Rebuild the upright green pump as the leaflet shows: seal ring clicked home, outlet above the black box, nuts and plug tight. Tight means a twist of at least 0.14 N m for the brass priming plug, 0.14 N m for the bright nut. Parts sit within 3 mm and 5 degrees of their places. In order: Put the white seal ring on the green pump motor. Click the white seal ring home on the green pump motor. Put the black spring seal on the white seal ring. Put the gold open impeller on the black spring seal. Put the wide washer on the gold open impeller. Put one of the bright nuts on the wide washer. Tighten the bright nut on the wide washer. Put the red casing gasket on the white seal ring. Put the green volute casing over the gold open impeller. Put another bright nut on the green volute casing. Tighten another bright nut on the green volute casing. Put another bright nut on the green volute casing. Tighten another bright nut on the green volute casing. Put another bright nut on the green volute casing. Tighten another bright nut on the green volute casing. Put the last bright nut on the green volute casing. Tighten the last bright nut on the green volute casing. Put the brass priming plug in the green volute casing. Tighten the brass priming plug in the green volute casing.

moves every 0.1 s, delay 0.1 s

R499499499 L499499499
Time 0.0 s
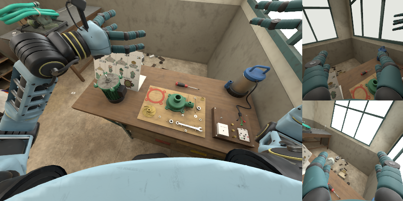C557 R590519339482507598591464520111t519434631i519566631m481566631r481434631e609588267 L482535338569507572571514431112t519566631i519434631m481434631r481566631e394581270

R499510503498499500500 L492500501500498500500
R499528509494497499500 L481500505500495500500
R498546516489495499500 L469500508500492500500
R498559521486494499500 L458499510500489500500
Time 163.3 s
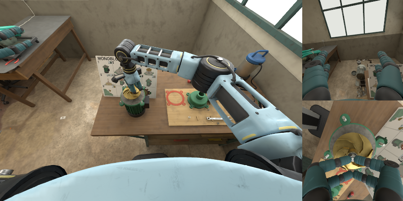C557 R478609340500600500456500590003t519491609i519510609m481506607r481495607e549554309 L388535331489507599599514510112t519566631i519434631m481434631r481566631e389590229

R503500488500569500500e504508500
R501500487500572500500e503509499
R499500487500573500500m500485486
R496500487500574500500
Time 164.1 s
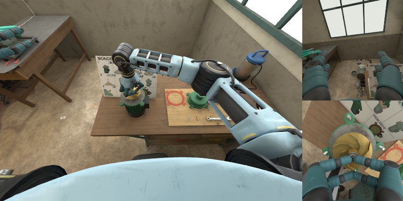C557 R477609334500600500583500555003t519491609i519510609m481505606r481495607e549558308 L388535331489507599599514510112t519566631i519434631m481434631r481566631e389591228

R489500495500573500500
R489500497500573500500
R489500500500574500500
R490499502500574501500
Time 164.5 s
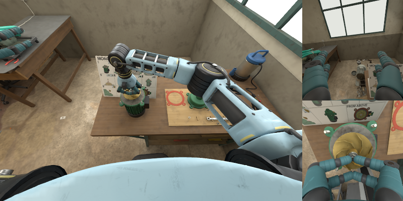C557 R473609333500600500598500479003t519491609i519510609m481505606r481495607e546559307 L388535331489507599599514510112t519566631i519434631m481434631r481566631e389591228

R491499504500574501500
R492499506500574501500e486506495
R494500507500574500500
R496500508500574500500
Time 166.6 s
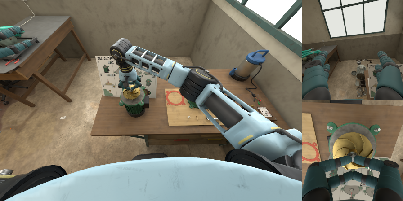C557 R474609342500600500400500495003t519491609i519510609m481505607r481495607e541563306 L388535331489507599599514510112t519566631i519434631m481434631r481566631e388590229

R493499498500458500500t500497500i500504500m500503500r500497500
R491499496500442500500t500497500e491495498
R491500494500434500500i500503500m500502499r500498499e492497497
R493499491500431501500t500499500
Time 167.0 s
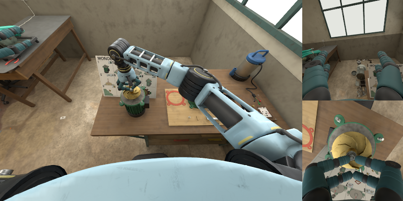C557 R472609342500600500412500453009t519487609i519513609m481508607r481492607e540562305 L388535331489507599599514510112t519566631i519434631m481434631r481566631e389590229

R495499490500430501500t500499500
R496499489501430501500m500502500r500498500
R498500489501431500500t500501500m500502502r500497502
R500499488501431500500t500501500m500503502r500497502
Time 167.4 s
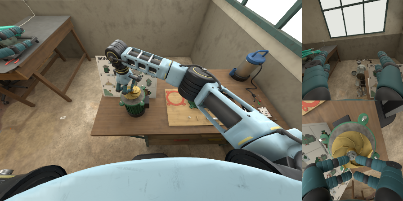C557 R470609339499600500468500405010t519486609i519513609m481510606r481491607e539561305 L388535331489507599599514510112t519566631i519434631m481434631r481566631e389590229

R502499488500431500500
R504499488500430500500m500502501r500498501
R506500489500430500500m500501501
R508499490500430500500r500499501
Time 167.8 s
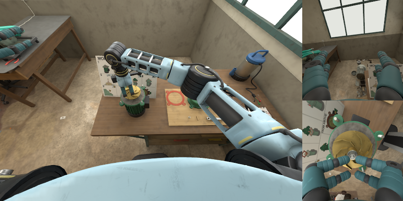C557 R470609335500600500550500414009t519487609i519513609m481512608r481488608e542560306 L388535331489507599599514510112t519566631i519434631m481434631r481566631e389590229

R510499491500430500500
R511499493500430500500
R512500495500430500500
R512500497500431500500e511501502
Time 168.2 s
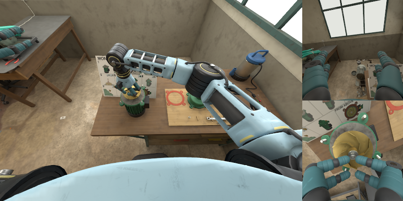C557 R473609333500600500596500473009t519487609i519513609m481512609r481487609e546559308 L388535331489507599599514510112t519566631i519434631m481434631r481566631e389590229

R512500499500431500500e510500502
R512499501500430500500
R512499503500430500500
R511499505500430500500
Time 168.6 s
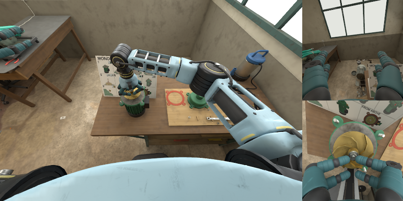C557 R476609333500600500593500538009t519487609i519513609m481512609r481487609e548559308 L388535331489507599599514510112t519566631i519434631m481434631r481566631e389590229

R509499506500434500500t500505500i500495500m500495500r500505500
R506500505500452500500
Rt500505500i500495500m500495500r500505500
R502500500500488500500t500501500i500500499m500495500r500505500
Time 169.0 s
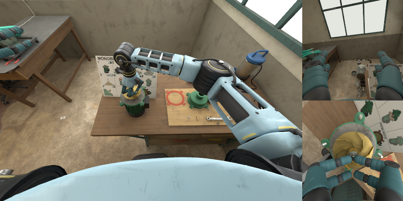C557 R478609335500600500551500586003t519491610i519511610m481509609r481491609e550557309 L388535331489507599599514510112t519566631i519434631m481434631r481566631e388590229

R501500499500499500500t500504497i500494496m500496497r500505497
R499500496500519500500t500510491i500484487m500487488r500513488
R497500493500541500500t500515485i500477477m500481478r500519478
R494500492500557500500t500516483i500476473m500480477r500520476
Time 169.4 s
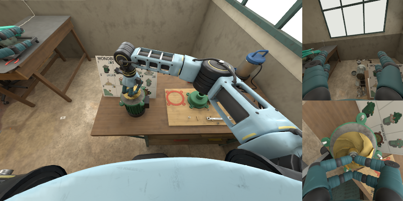C557 R478609335500600500560500580002t519492609i519511609m481505607r481495607e550557309 L388535331489507599599514510112t519566631i519434631m481434631r481566631e389590229

R492500492500566500500t500517483i500475473r500520478
R491500493500568500500m500481480
R490500495500569500500r500519479
R490500497500570500500e487507496
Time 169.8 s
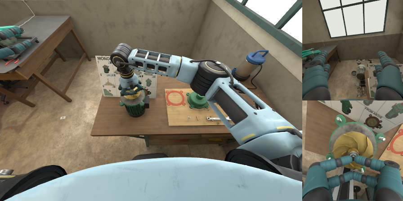C557 R475609333500600500598500520002t519492609i519511609m481504606r481495606e548558308 L388535331489507599599514510112t519566631i519434631m481434631r481566631e389590228

R490500499500570501500
R490499501500570501500
R491499503500570501500
R492500504500570500500
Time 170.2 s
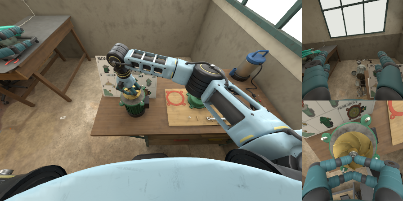C557 R472609333500600500589500455002t519492609i519511610m481504606r481495606e545559307 L388535331489507599599514510112t519566631i519434631m481434631r481566631e389590228

R493500506500570500500
R495500507500570500500
R497500507500570500500
R499500508500570500500
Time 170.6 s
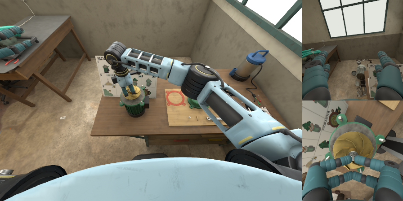C557 R470609336500600500534500406002t519492609i519510610m481504606r481495606e541560306 L388535331489507599599514510112t519566631i519434631m481434631r481566631e389590228

R501500508500571500500
R502500508501571500500e495506496
R504500508501571500500
R506500506501571500500
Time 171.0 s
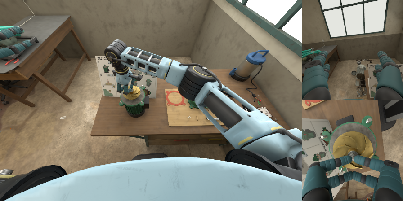C557 R470609340500600500452500412003t519491610i519511610m481504606r481495606e538561305 L388535331489507599599514510112t519566631i519434631m481434631r481566631e389590228

R509500505500571500500
R510500503500571501500
R510500501500568501500t500515486i500479480m500485485r500516485
R508500500500550500500t500506496i500492494m500494495r500506495
